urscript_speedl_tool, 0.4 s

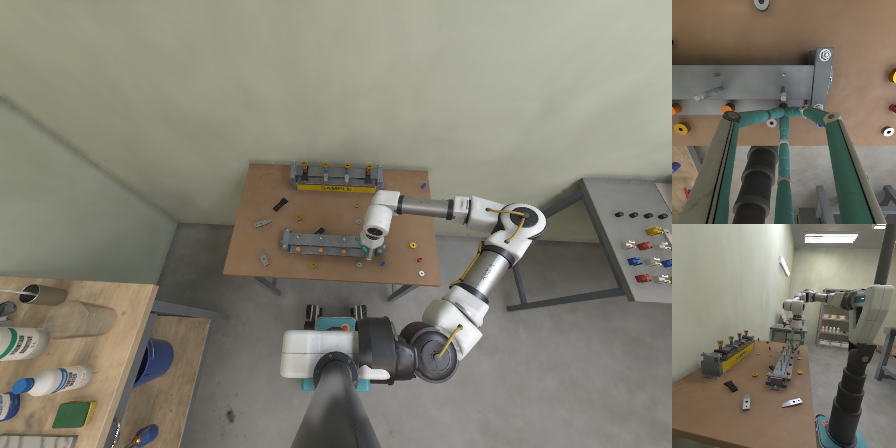R 124 967 316, 0 100 0, 84 0 -55, 0, tips 0 -5 200, 5 3 200, -5 3 200. Base. Camera 1031, 0 91 41, 100 0 0

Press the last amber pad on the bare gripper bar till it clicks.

speedl(in_tool([-0.001, 0.000, 0.030, 0.00, 0.00, 0.00]), a=5)
rq_move(255)
set_thumb([0.000, 0.000, 0.000])
set_index([0.000, 0.000, 0.000])
set_middle([0.000, 0.000, 0.000])
set_base([0.000, 0.000, 0.000])
